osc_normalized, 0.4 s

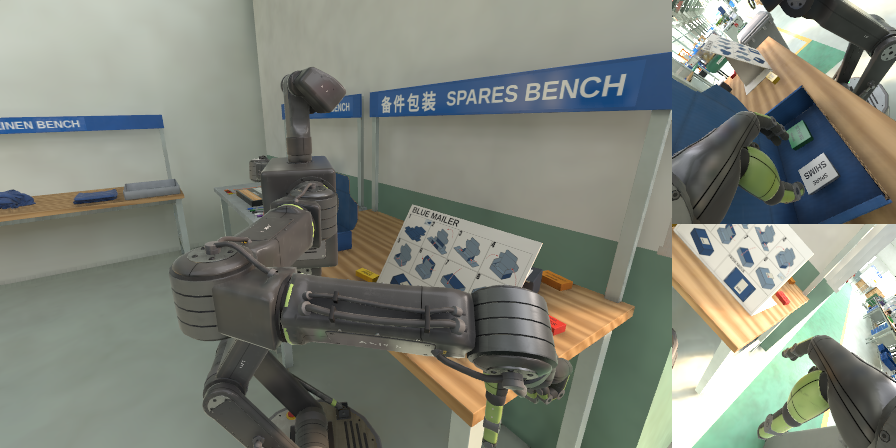R 274 -543 178, 7 5 -100, 76 64 8, 96, tips 15 -11 123, 23 100 126, 7 104 126, -10 40 66, -21 39 60. L 77 587 130, 2 -4 -100, -34 94 -4, 62, tips 15 -8 124, 24 -85 126, 6 -85 126, -10 -40 66, -21 -39 59. Base. Camera 25 -855 543, 9 95 -31, 99 -10 -3

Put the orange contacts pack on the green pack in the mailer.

[0.001, 0.003, 0.001, 0.000, 0.000, 0.000, -1.00, 0.000, 0.000, 0.000, 0.000, 0.000, 0.000, 0.000, 0.000, 0.000, 0.000, 0.000, 0.000, 0.000, 0.000, 0.000, -0.002, -0.051, 0.363, 0.000, -0.004, 0.175, -0.63, 0.000, 0.049, 0.000, 0.000, -0.050, 0.000, 0.000, -0.048, 0.000, 0.000, 0.000, 0.000, 0.000, 0.000, 0.000, 0.000, 0.000, 0.000]
